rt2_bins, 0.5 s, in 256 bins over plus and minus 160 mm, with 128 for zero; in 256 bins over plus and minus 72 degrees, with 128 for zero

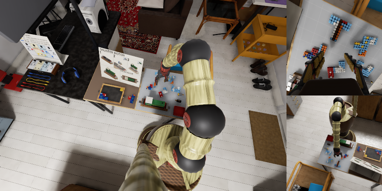R 564 250 63, -1 1 -100, 59 -81 -1, 75. Base. Camera 31 217 1003, 33 13 -93, 38 -92 0

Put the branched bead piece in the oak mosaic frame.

0 183 75 124 128 128 112 109 128 128 128
